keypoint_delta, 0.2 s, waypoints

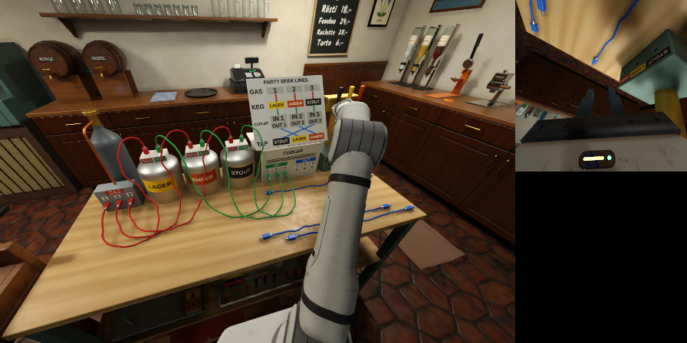R 453 399 737, 57 79 23, -69 31 66, 27. Base. Camera 1396, 0 60 80, 100 0 0

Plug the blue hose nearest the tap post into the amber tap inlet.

R539528507487512483500500499 B500500500
